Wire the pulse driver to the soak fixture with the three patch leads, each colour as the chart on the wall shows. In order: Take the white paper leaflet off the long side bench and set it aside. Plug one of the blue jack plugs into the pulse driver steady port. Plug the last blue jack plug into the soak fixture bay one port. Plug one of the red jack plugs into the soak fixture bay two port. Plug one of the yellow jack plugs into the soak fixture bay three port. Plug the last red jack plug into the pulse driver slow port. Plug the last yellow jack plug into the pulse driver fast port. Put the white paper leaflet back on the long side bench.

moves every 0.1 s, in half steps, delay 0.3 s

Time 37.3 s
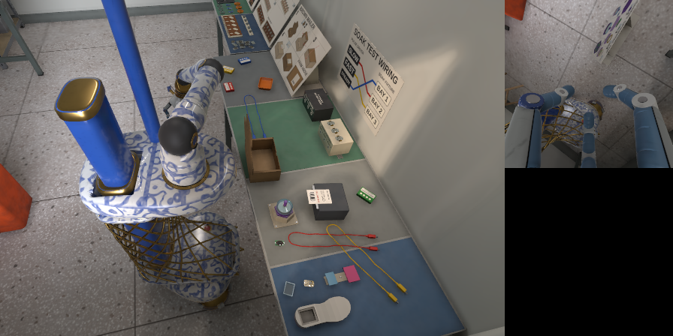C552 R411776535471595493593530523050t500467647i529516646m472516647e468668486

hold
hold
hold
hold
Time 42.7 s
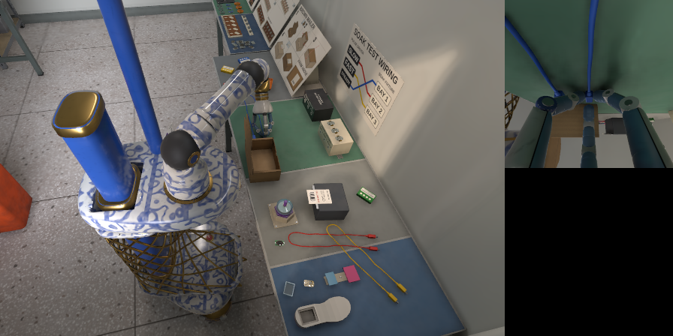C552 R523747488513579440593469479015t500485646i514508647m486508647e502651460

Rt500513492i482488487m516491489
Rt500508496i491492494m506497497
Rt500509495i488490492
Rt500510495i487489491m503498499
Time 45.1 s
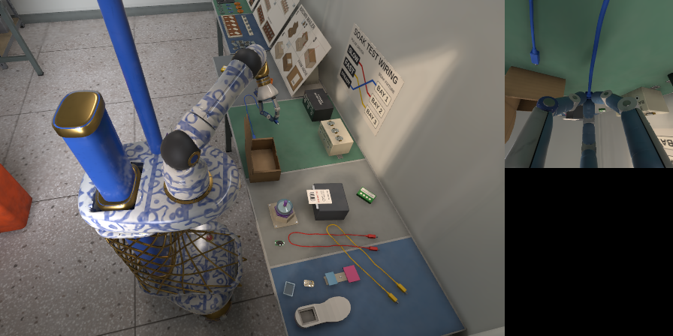C552 R535730496539578451592470525004t500487645i511507646m497502642e499639458

R550494530502438497500t501517490
R549494527502440497500
R551494528501438498500t501517490i482480484m503498498
R552496526501438498500
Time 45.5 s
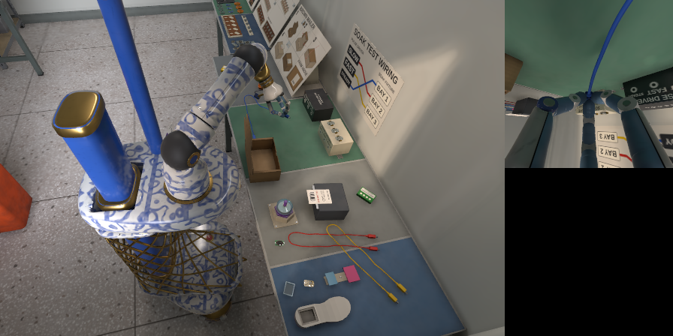C552 R544729503556577471574469560003t500488645i511506646m497501641e501633455

R555500528502440497500e528484465
R555506525503448495500e529496471
R547518519502466492500t501517490m502499499e522512487
R538526511503484490500
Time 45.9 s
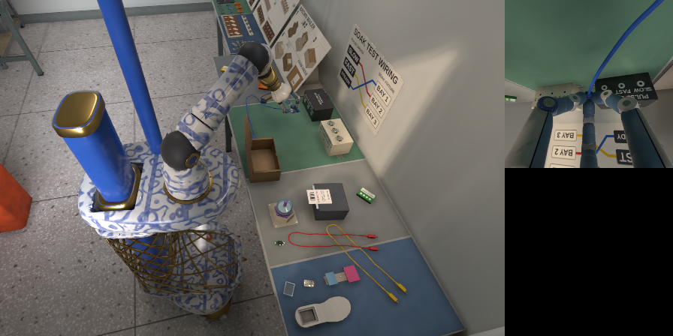C552 R557728510565576501535468588003t500487645i511506646m497501641e504628449

R522520506
hold
Rt501515492i485482486m498501501
Rt501512493i488485489m495502503
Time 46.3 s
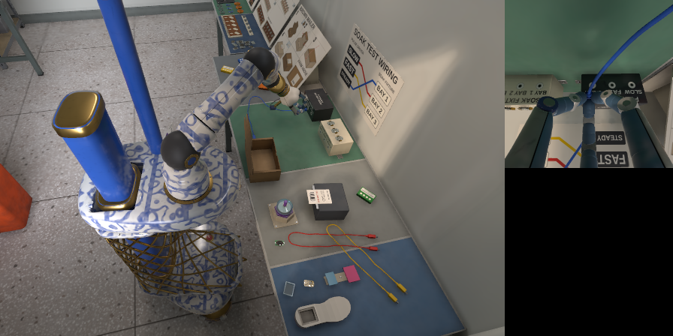C552 R566732515567573516514466593003t500487645i511506646m497501641e509630447

Rt501513493i487484488
Rt501513493
Rt501513493i486486489m508496495
Rt501508496i492491494m503499497
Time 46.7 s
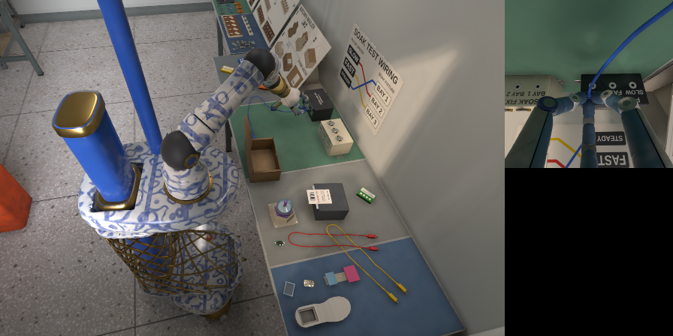C552 R566732515567572517514466593005t500487645i511506645m495503642e509631447

Rt501508496i492489494m500501500
Rt501510495i490487492m499500500
Rt501512494i487486490m502499499
R502504501501498498500t501509495i491488493m498501501
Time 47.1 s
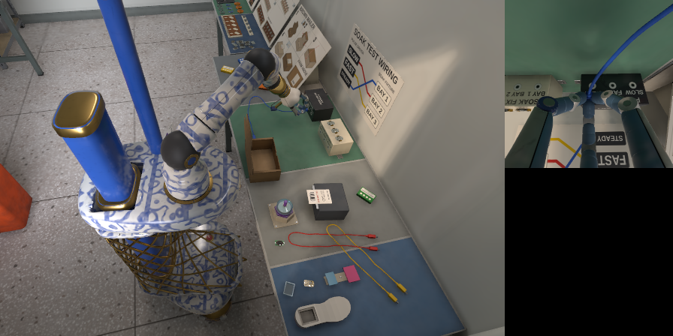C552 R566732515567572517514466593004t500487645i511507646m496502641e509631447

R508524507501498494500t501508496i491489494
R512544512502498492500t501510495i489487492m500499500
R510542511t501512494i486487490m507496496
R506528506501498498500t501514493i485485488m510495494
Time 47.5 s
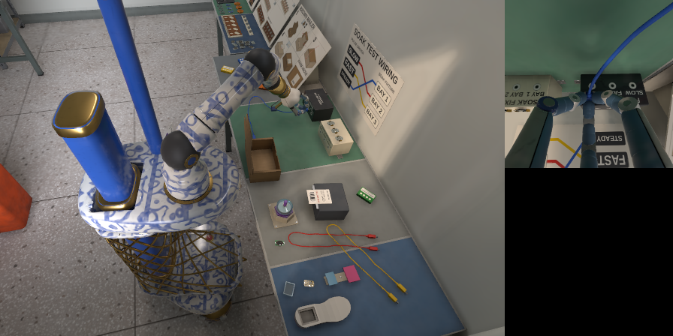C552 R567733515567572517513465593005t500487645i511507646m495502642e509631447

R506514506t501512494i487486490m504499498
R507508504t501512494m501500500
R511502504t501512494
R512500503t501512494i488485490
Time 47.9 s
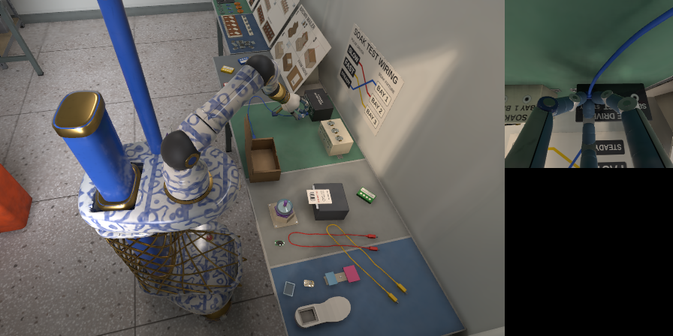C552 R569741517569569519511464593003t500488645i511507646m497501641e509638450

R512500503
R512498503
R512500503t501514492i485485488m503498498
Rt501516491i483484486m505497497
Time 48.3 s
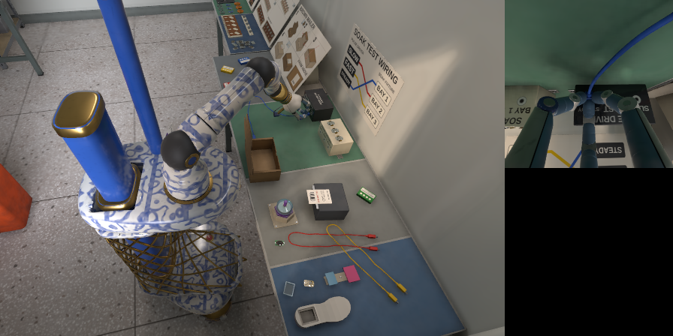C552 R571742518569570519511464593003t500487646i511506646m497502641e510641451

Rt501518490i481483485m506496496
Rt501518490
Rt501517490
R511500502t501517490
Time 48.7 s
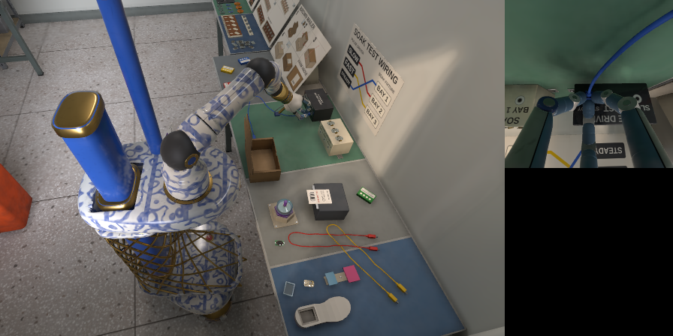C552 R572741518569570519511464593003t500487646i511506645m497501641e510641451

R513500501t501516491
R515502502t501516491
R517502503t501516491i481483485m505497497
Rt501517491
